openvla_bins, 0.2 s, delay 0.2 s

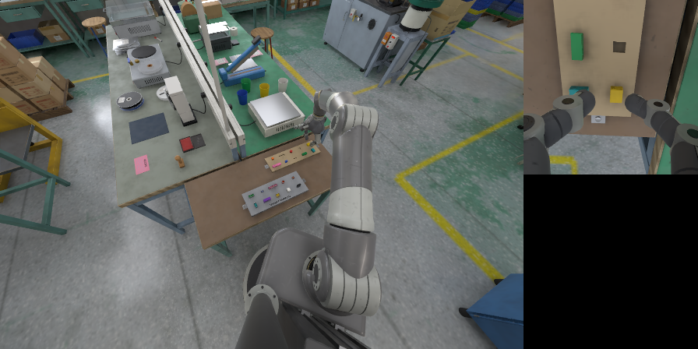R 288 -207 1052, 0 51 86, -43 -78 46, 31, tips 0 -29 176, 30 122 159, 0 26 178, -30 124 157. Base. Head 20 60. Camera 885, 0 -50 -87

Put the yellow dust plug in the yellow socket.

129 128 128 128 128 128 52 128 128 128 128 128 128 128 128 128 128 128 128 128 128 128 128 128
